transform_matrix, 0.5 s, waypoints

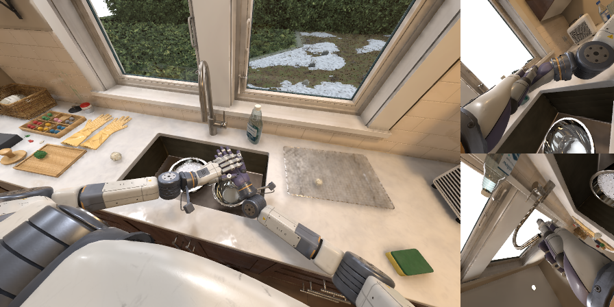R 498 168 1128, 30 36 88, 56 68 -47, 29, tips 56 104 74, 27 143 97, 4 153 102, -18 145 97, -40 121 88. L 434 176 1005, 46 -37 -81, -62 51 -59, 30, tips 56 -104 75, 27 -143 97, 4 -154 102, -18 -146 95, -40 -121 88. Base. Head 22 48. Camera 121 29 1549, 62 25 -74, 38 -93 0
right matrix: 0.775 0.558 0.298 0.498 -0.632 0.684 0.364 0.168 0.000 -0.470 0.882 1.128; gripper: 0.029; thumb: 0.056 0.104 0.074; index: 0.027 0.143 0.097; middle: 0.004 0.153 0.102; ring: -0.018 0.145 0.097; little: -0.040 0.121 0.088
left matrix: -0.631 -0.624 0.461 0.434 -0.776 0.509 -0.373 0.176 -0.002 -0.592 -0.806 1.005; gripper: 0.030; thumb: 0.056 -0.104 0.075; index: 0.027 -0.143 0.097; middle: 0.004 -0.154 0.102; ring: -0.018 -0.146 0.095; little: -0.040 -0.121 0.088
base: 0.000 0.000 0.000
head: 0.385 0.839

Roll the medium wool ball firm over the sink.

right matrix: 0.774 0.558 0.299 0.499 -0.633 0.684 0.362 0.169 -0.003 -0.470 0.883 1.128; gripper: 0.030; ring: -0.018 0.145 0.098; little: -0.040 0.123 0.085
left matrix: -0.632 -0.626 0.456 0.463 -0.775 0.511 -0.373 0.208 0.001 -0.590 -0.808 1.004; gripper: 0.029; index: 0.027 -0.144 0.096; middle: 0.004 -0.153 0.102; ring: -0.017 -0.144 0.098; little: -0.040 -0.123 0.085
